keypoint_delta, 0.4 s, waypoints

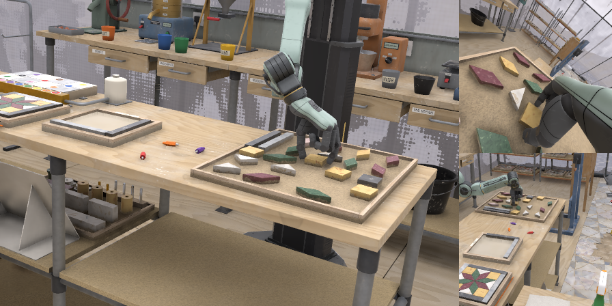R 280 499 1589, 2 100 -1, 91 -2 -42, 37, tips 19 18 148, 20 94 150, 8 52 90, -13 49 80. Base. Camera 535, 2 31 95, 100 -8 0

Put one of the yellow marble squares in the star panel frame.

R500501500506500497494500502t500506500i500495500m500500500r500500499 B500500500
